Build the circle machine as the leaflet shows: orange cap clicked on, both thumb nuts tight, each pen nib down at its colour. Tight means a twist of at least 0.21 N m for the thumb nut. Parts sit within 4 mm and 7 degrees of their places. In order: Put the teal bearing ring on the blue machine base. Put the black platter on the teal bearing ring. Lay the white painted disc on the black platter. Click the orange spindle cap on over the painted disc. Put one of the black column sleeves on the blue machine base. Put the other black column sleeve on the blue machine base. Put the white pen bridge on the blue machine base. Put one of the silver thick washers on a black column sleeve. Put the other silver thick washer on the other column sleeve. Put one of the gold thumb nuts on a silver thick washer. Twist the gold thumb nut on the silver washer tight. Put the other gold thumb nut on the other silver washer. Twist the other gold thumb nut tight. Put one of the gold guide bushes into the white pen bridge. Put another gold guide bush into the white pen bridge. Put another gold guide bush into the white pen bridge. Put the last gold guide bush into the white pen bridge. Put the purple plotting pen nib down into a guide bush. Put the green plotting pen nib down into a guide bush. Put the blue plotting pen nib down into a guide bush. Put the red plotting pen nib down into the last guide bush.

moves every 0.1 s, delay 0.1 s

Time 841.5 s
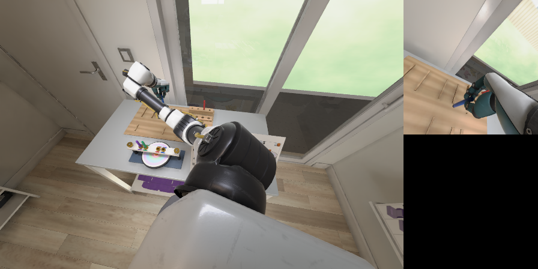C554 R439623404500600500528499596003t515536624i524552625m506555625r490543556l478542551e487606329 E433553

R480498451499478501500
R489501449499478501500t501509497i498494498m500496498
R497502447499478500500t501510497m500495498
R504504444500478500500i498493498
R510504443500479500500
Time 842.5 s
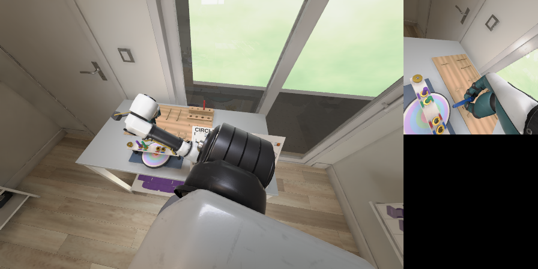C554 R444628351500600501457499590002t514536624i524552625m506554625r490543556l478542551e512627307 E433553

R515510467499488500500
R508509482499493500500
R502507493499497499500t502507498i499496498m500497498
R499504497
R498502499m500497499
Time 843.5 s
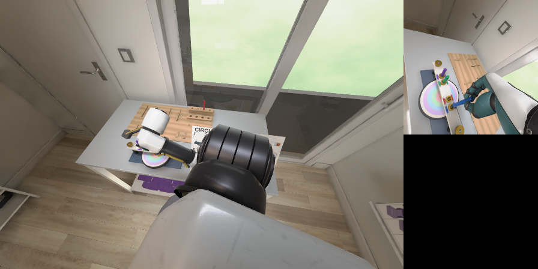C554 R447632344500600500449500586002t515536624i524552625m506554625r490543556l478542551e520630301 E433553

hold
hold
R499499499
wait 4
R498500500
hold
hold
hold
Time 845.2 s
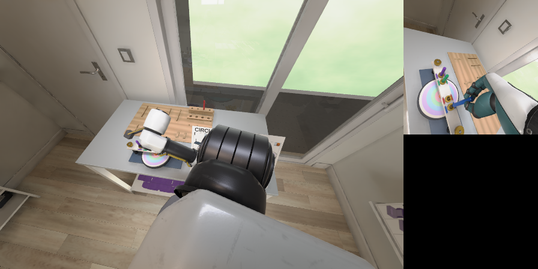C554 R447634346500600500449500586002t515536624i524552625m506554625r490543556l478542551e524629301 E433553

R498518497
R498526496t500507498
R498532495
R498531495
R498523496
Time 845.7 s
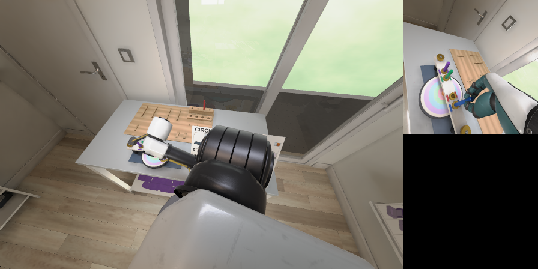C554 R447646344500600500449500586002t514536624i524552625m506554625r490543556l478542551e526631293 E433553

R499514498
R499506498
hold
R499499499
hold
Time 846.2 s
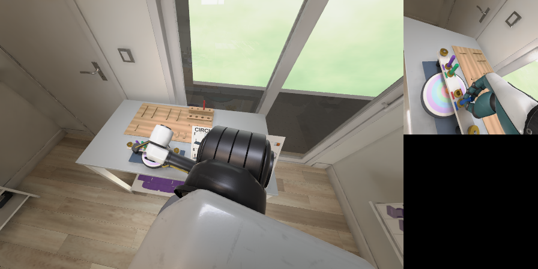C554 R447651344500600500449500586002t514536624i524552625m506554625r490543556l478542551e527632290 E433553

hold
R499498499t500503499i499498499m500498499
R499495499t500499500i500500501m500499500
R499485499t500498500i500502500m500502500
R498475502500501500500t500496500i500505500m500505500
R495471515500506500500t500490500i500513499m500513500r500499502l500499501
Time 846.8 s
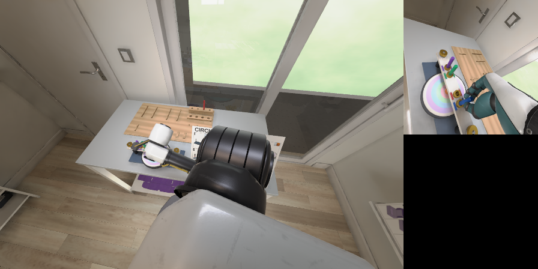C554 R446645345500600500450500587009t514532624i524556625m506558625r490543556l478542551e525631293 E433553

R492474530500512500500t501488500i500516499m500515500r500497503l501497503
R488480546500517500500t501493500i500512500m500510500r500498506l500499503
R485485555500519500500t500498500i499505500m500503500r500499504l501499505
R483489559500520500500t500501500r500500503
R484492560501521500500r500500502l501499504
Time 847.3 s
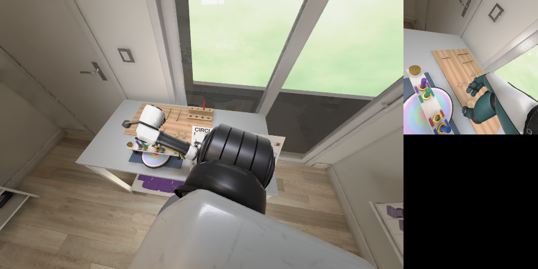C554 R440638368500600499477501597030t515524624i524569625m506569625r490540562l479540557e514625311 E433553

R486494560501522500500r500500502
R489496561501522500500r500500502
R493497562501522500500r500500502l500500501
R498499561501521500500r500500502
R505500561501521500500
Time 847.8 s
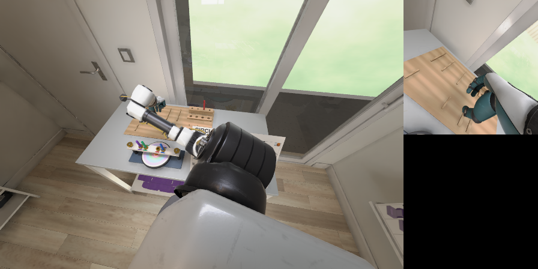C554 R437637395500600499509501600030t515524624i523569625m506569625r490540565l479539559e495615323 E433553

R514502559501520500500
R524504555501517500500
R534504551502514499500
R543505544502510499500
R549506538501508500500
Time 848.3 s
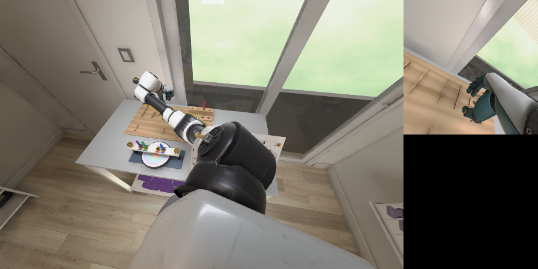C554 R451640423500600500536500593030t515524624i523569625m506569625r490540566l479539559e489602334 E433553

R554507531
R557507526501502500500
R559506522
R561506518501498500500
R561506514501497500500
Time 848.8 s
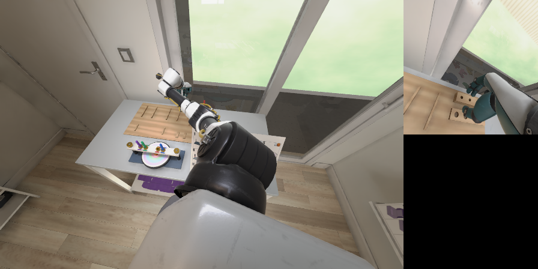C554 R475644435500600500539500592030t515524624i523569625m506569625r490540566l479539559e507599341 E433553

R562506512500496500500
R560505510500496500500
R555505507500496500500
R541507504
R524509501
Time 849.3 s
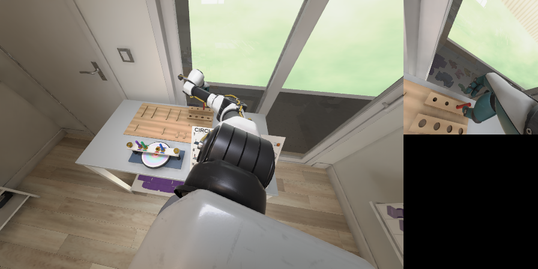C554 R502648440500600500533500594030t515524624i523569625m506569625r490540566l479539559e531590343 E433553

R509507499
hold
hold
hold
hold
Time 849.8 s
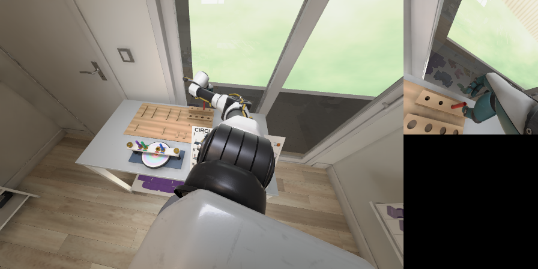C554 R504650440500600500533500594030t515524624i523569625m506569625r490540566l479539559e532591343 E433553

hold
hold
R501497497
hold
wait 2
R501504496
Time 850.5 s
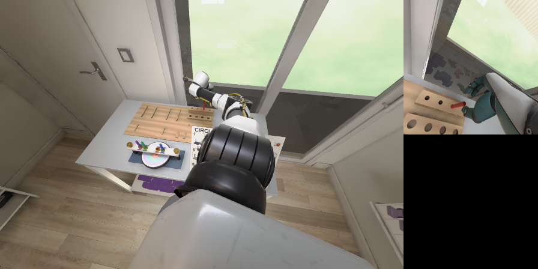C554 R505650440500600500533500594030t515524624i523569625m506569625r490540566l479539559e533590343 E433553

R502511494
R502517493
R500517495
R499514497
R499510498
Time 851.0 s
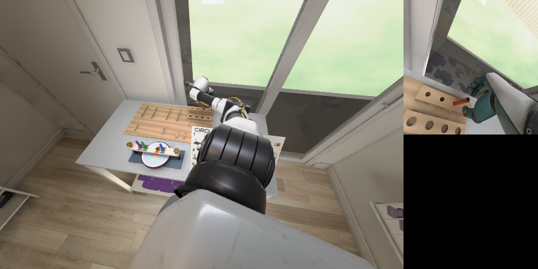C554 R505657439500600500533500594030t515524624i523569625m506569625r490540566l479539559e531595341 E433553

hold
R500500498
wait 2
Rt500504500i500496500m500495500
hold
Rt500504500m500495500
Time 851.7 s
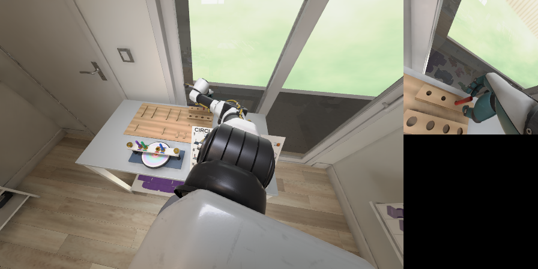C554 R505659439500600500533500594023t515527624i523566625m506565625r490540566l479539559e530596341 E433553

Rt500504500i500496500m500495500
Rt500504500m500495500
Ri500496500m500495500
Rt500504500i500496500m500495500
Rt500504500i500496500m500495500
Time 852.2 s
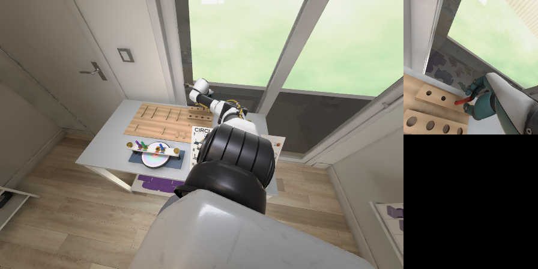C554 R505659439500600500533500594013t515532624i523561625m506558626r490540566l479539559e530596341 E433553

Rt500504500i500496500m500495500
Rt500504500i500496500m500495500
Rt500504500i500496500m500495500
Rt500502499i500500499m500499499
Rt500506498i499498499m500499498r500500499l500500499
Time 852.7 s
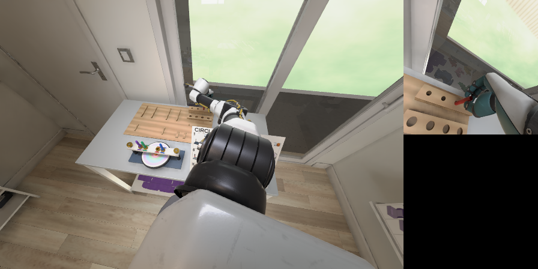C554 R505659439500600500533500594004t515535625i524558626m506552626r490540566l479539559e530596341 E433553

Rt501510496i499496498m500497497r500500497l501500497
Rt501510497
Ri499494498m500496498r500500497
Ri499493498m500498500r500500497l501500498
Rl500500498
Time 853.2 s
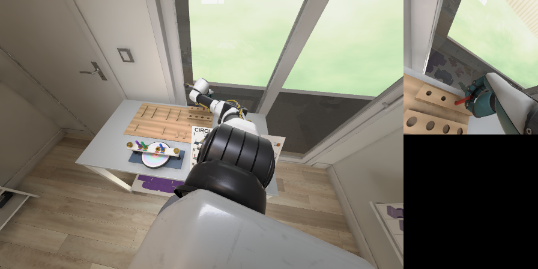C554 R505659439500600500533500594001t515538624i524558625m506550624r490540561l479539556e530596341 E433553

Ri498492498r500500497l500500498
Rt502509497m500498499r500501497l500500498
R501492499
R501481500r500501498l500501498
R501470500
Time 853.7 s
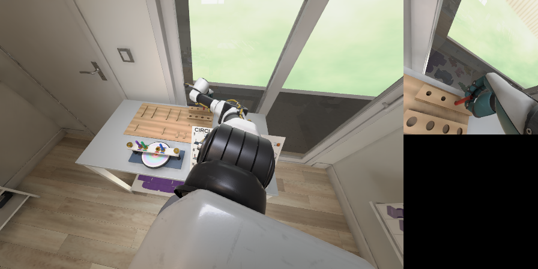C554 R505655439500600500533500594001t515538624i524558626m506550624r490541558l479540553e531594341 E433553

R500466499500499500500
R491468497500501500500i499492497m500499500r500501499l500501499
R476472495500505500500
R460475492500508500500
R448477489500509500500i498492497r499501499l500501499
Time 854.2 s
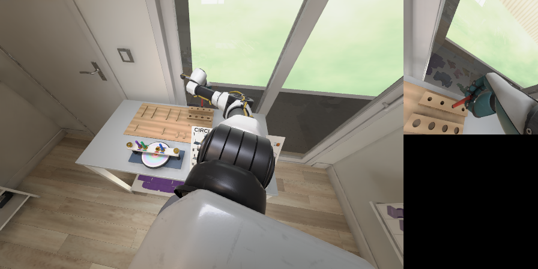C554 R497643438500600501538500593001t515538624i524557625m506550624r490542557l478541552e530590344 E433553

R443479486500508500500
R441481482499506500500
R443482479500504500500
R445484477500501499500
R447486474500499500500
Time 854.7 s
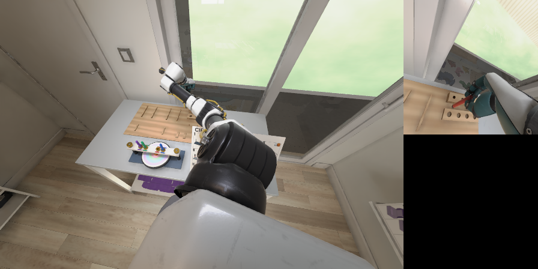C554 R468634429500600500546500589001t515538624i524558625m506550624r490542556l478542551e505598341 E433553

R447488470500496500500
R450489466500493500500
R452490462500491500500
R456491458500488500500
R460493453500486500500
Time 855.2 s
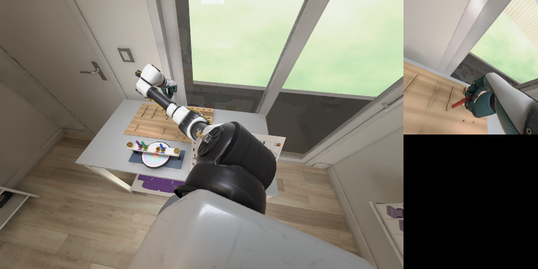C554 R447630414500600500535500594001t515538624i524558625m506550624r490542556l478542551e491604333 E433553

R466495449500484500500
R471496446500483500500
R477497442499481500500t503510497i498491496m500500501r500501500
R483497441499480500500
R490497439499480500500
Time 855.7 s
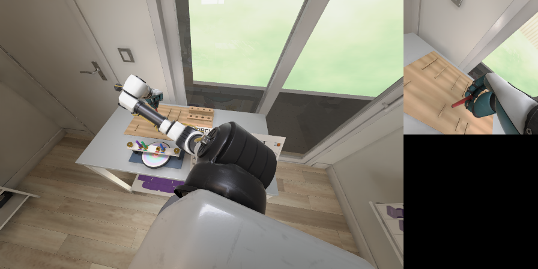C554 R433629386500600501503499600001t515538624i524558625m506550625r490543556l478542551e491615321 E433553

R496498438499480500500
R502499437499480500500
R507499437500480500500
R512499439500481500500
R516500442499482500500
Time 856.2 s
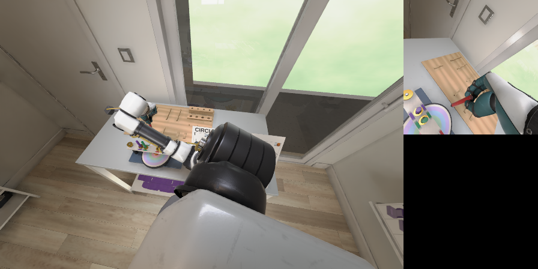C554 R435629357500600501472499596001t515538624i524558625m506550625r490543556l478542551e498627305 E433553

R516502452499486500500
R512504467499490500500
R506505482499494500500
R502505493
R500504497
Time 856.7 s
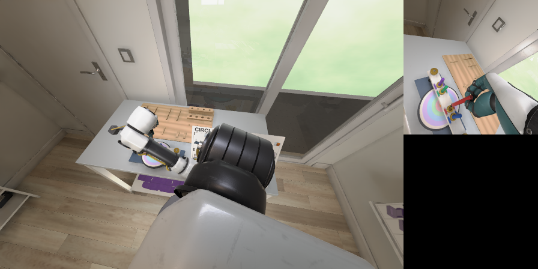C554 R439631346500600500460500592001t515538624i524558625m506550625r490543556l478542551e504631294 E433553

R499503499
hold
R500500499
hold
R500499499
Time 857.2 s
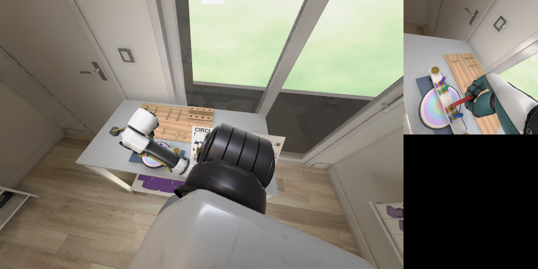C554 R439632346500600500460500592001t515538624i524558625m506550625r490543556l478542551e505632294 E433553

hold
Rt504509497i498490497m500500499
hold
hold
hold
R499499499
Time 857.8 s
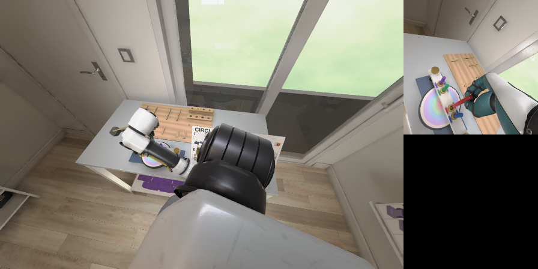C554 R439632346500600500460500592001t516538624i524558626m506550625r490543556l478542551e505632293 E433553

R499500499
Rt503506499i498493498m500501501
hold
Ri498492497
Rt503506498i498492497
hold
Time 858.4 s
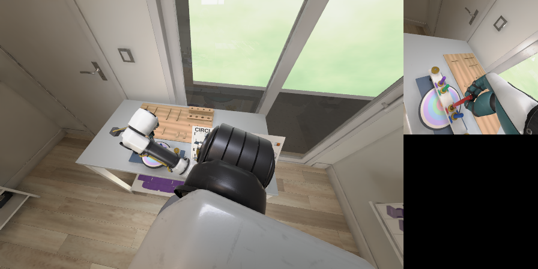C554 R439632346500600500460500592001t516538624i524558626m506551625r490543556l478542551e505632293 E433553

R500499500
R501501501
R502503501
R502505500
R501507499
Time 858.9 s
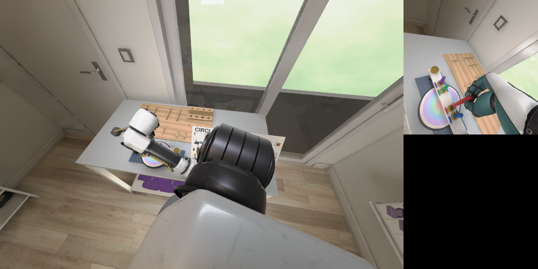C554 R440633347500600500460500592001t516537624i524558626m506550625r490543556l478542551e507632294 E433553

R500509499
R500514498501499500500
R501523496
R501529495
R502531494
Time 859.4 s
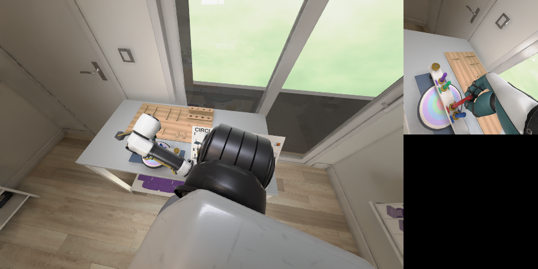C554 R440643346500600500459500591001t516537624i524558626m506550625r490543556l478542551e512633290 E433553

R501526495
R501518497
R500509499
hold
R499500499
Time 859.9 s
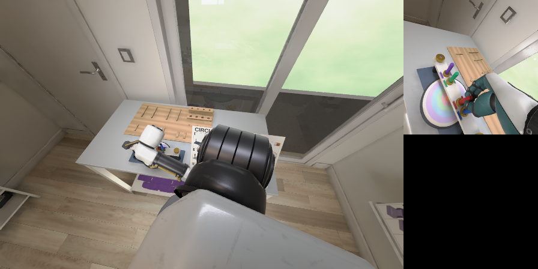C554 R441651345500600500459499591001t516537624i524558626m506550625r490543556l478542551e515633286 E433553

hold
hold
hold
R500499499t501503499i499496499
R500497499t500501500i500499500
R500488499t500498500i500502500m500502500
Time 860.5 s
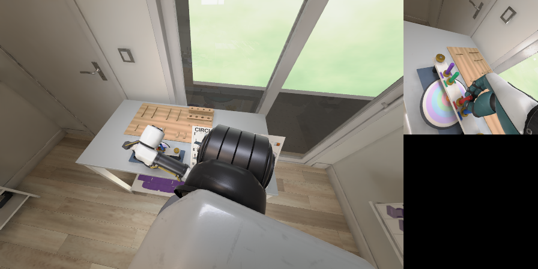C554 R441651345500600500459500591003t516536624i524559626m506551625r490543556l478542551e515633286 E433553

R498479499t500496500i500504500m500505500
R493472498500498500500t500489500i500511500m500513501r500499502l500499501
R487471495500497500500t500487500i500513499m500518500r500500504l501497503
R477469492t500492500i500507499m500514500r500499504l500499504
R469466489500500500500m500507500r500497504l501499503
